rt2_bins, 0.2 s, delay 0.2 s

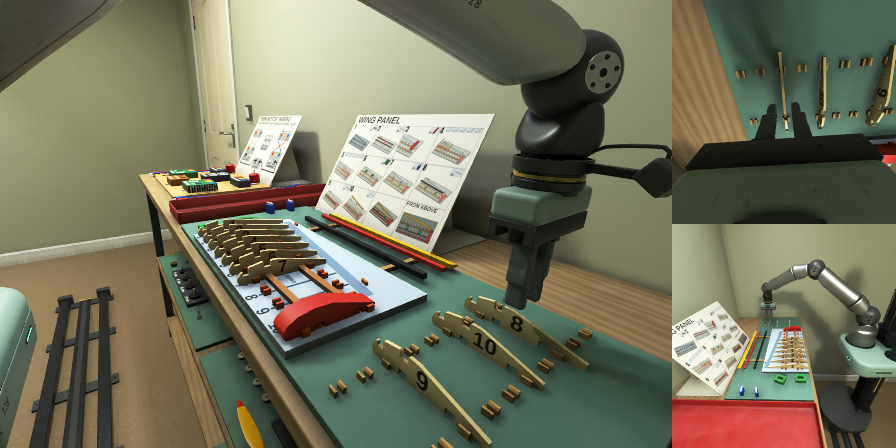R 629 -268 67, 0 0 -100, -100 1 0, 21. Camera 265 -420 250, 54 78 -30, 82 -57 1

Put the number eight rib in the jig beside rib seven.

0 128 128 117 128 128 128 206
